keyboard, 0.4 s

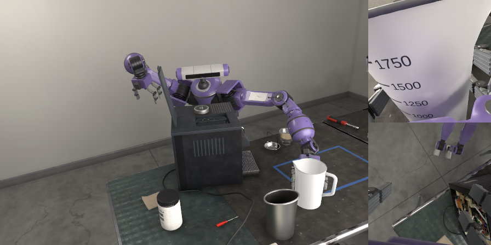R -271 598 1666, 11 96 25, 91 0 -41, 128. L 476 868 1093, -34 19 -92, -94 0 35, 118. Camera 987, -4 42 91, 100 10 0

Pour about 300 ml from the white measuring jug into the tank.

L> a9 r26 w25 x10
